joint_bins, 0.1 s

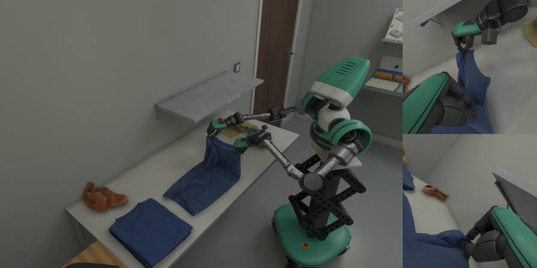R joints 57 32 -45 85 18 -41 32, 724 -150 197, 57 5 -82, 79 22 57, 0, tips 17 39 125, 16 55 126, 6 45 63, -10 43 56, -22 42 51. L joints 57 27 -40 100 58 -75 15, 546 19 200, -3 -24 -97, -80 59 -12, 0, tips 14 -39 125, 16 -54 126, 6 -45 63, -10 -43 56, -22 -42 51. Torso joints 259. Base. Camera 824 1367 1170, -3 -85 -53, -100 5 -2

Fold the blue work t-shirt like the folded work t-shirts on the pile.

128 128 128 128 128 128 128 0 128 128 128 128 128 128 128 128 128 128 128 128 128 128 128 128 128 128 128 128 128 128 1 128 128 128 128 128 128 128 128 128 128 128 128 128 128 128 128 128 128 128
